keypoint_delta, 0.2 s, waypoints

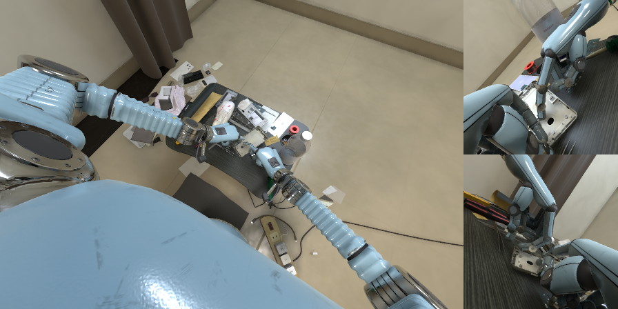R 102 654 238, -18 97 15, -36 -21 91, 0, tips 34 119 86, 32 167 127, 6 63 69, -9 58 62, -21 58 56. L 2 629 290, -6 100 -3, -92 -7 -38, 0, tips 17 -75 126, 17 -103 127, 7 -69 81, -9 -63 72, -21 -61 63. Camera 925, 0 93 36, 100 0 0

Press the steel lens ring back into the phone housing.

R500514505509502484510505484t500500501i496484509m500500500r500500501l501500500 L497504501494500497502500500t499500500i500504500m500500501r499500500l501500500
